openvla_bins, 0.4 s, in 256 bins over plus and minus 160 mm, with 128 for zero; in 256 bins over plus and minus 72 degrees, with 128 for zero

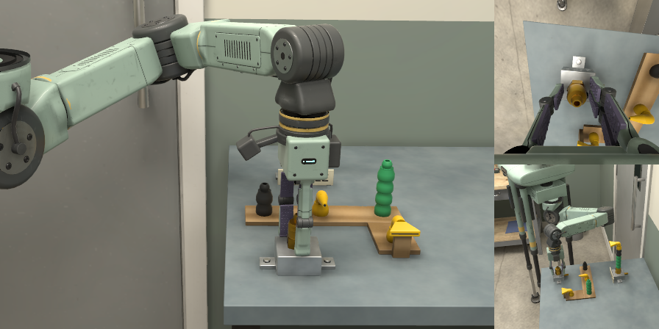R 70 93 875, -1 93 36, -10 -36 93, 44. Base. Camera 1291, 1 -93 -36

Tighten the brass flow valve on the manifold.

129 128 128 129 45 96 95 128 128 128
